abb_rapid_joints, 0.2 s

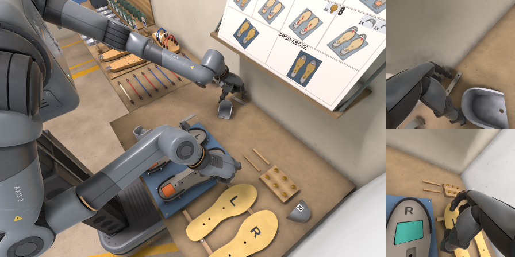R joints -32 22 -6 130 -8 -69 48, 374 -370 936, 0 1 -100, 83 -56 -1, 27, tips 18 16 108, 27 76 109, 6 44 75, -13 40 66. L joints 51 3 -65 49 22 -52 58, 650 -80 879, -7 1 -100, -98 17 7, 61, tips 17 6 124, 28 -99 125, 6 -44 75, -13 -41 66. Torso joints 800. Base. Camera 199 -577 1529, 27 54 -79, 86 -51 -6
T_ROB_R: MoveAbsJ [-31.6,22.2,-6.0,129.6,-8.0,-69.0,48.0], vmax, fine, tool0;
T_ROB_R: g_MoveTo 27.2;
T_ROB_R: Set_thumb [17.5,16.1,107.7];
T_ROB_R: Set_index [26.6,76.1,109.2];
T_ROB_R: Set_middle [5.6,43.5,74.7];
T_ROB_R: Set_ring [-13.1,40.1,66.5];
T_ROB_L: MoveAbsJ [51.4,2.9,-65.0,49.2,21.6,-52.3,58.0], vmax, fine, tool0;
T_ROB_L: g_MoveTo 61.4;
T_ROB_L: Set_thumb [17.1,6.4,123.6];
T_ROB_L: Set_index [28.4,-99.0,124.5];
T_ROB_L: Set_middle [5.6,-43.9,74.7];
T_ROB_L: Set_ring [-13.1,-40.6,66.5];
Set_torso [799.6];
Set_base [0.0,0.0,0.0];

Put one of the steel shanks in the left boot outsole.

T_ROB_R: Set_thumb [17.6,16.0,107.7];
T_ROB_R: Set_index [27.0,76.1,109.2];
T_ROB_R: Set_middle [5.6,43.5,74.8];
T_ROB_R: Set_ring [-13.2,40.0,66.5];
T_ROB_L: MoveAbsJ [51.7,1.6,-65.5,45.4,21.8,-49.7,57.7], vmax, fine, tool0;
T_ROB_L: Set_thumb [17.0,7.0,123.8];
T_ROB_L: Set_index [28.0,-98.9,124.5];
T_ROB_L: Set_middle [5.6,-43.4,74.6];
T_ROB_L: Set_ring [-13.0,-40.6,66.3];
